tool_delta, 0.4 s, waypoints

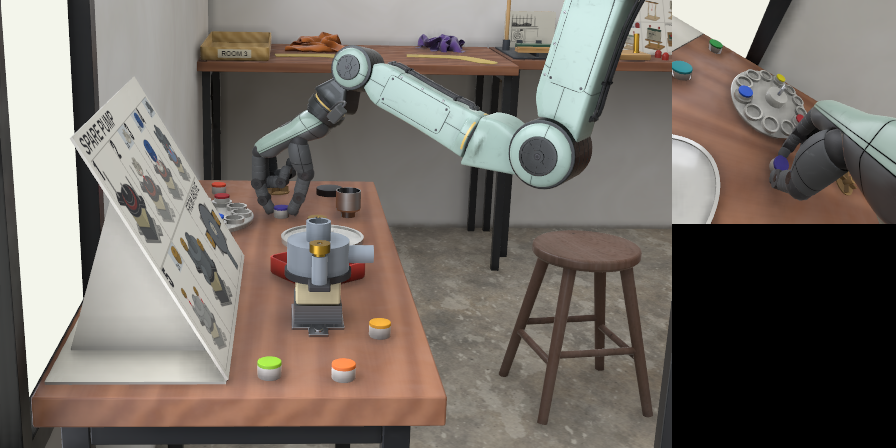R -83 444 1623, 0 100 0, -97 0 23, 9, tips 19 35 148, 21 75 150, 8 52 86, -13 48 76. Base. Camera 466, 1 28 96, 100 -2 0

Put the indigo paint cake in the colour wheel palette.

R512507475500500500491t501512497i502488497m500500495r500501496 B500500500
